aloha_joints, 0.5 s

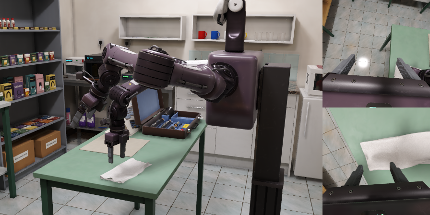R joints 91 -11 -115 57 -68 12 -8, 522 82 96, 3 0 -100, -21 -98 -1, 66. L joints 128 69 -118 118 -68 -9 -38, 543 301 321, 56 0 -83, 8 -100 5, 104. Torso joints 800. Base. Camera -143 1285 650, 35 -91 -23, -93 -36 2
[2.239, 1.197, -2.054, 2.053, -1.186, -0.165, -0.659, 0.94, 1.581, -0.189, -2.009, 0.990, -1.183, 0.216, -0.137, 0.60, 0.800, 0.000, 0.000, 0.000]

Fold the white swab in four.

[2.259, 1.198, -2.042, 2.027, -1.197, -0.154, -0.777, 0.94, 1.572, -0.277, -2.058, 0.842, -1.193, 0.311, -0.268, 0.60, 0.800, 0.000, 0.000, 0.000]
